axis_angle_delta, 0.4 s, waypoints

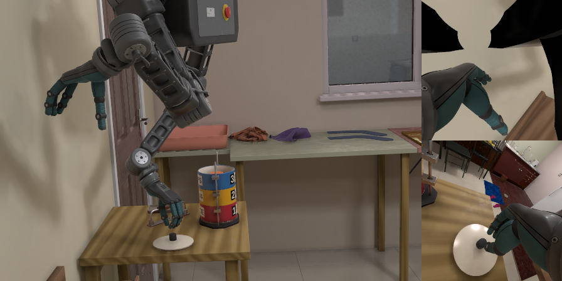R 115 -9 74, 0 0 -100, -99 12 0, 18, tips 15 30 124, 21 63 125, 4 63 125, -13 63 121. L 2 541 507, 27 -1 -96, -96 0 -27, 96, tips 15 12 123, 21 -106 124, 4 -106 125, -12 -107 122. Base. Camera -773 1516 671, 42 -89 -19, -90 -42 -6

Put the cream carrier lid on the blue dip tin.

right position: 0.0 -0.2 -0.7; rotation: 0.07 -0.58 -0.81 0.2; gripper: 1.8; thumb: 0.0 0.0 0.0; index: -0.1 0.1 0.0; middle: 0.0 0.0 0.0; ring: 0.0 0.1 0.0
left position: 0.0 0.0 0.0; rotation: 0.51 0.85 -0.13 0.5
base: 0.0 0.0 0.0
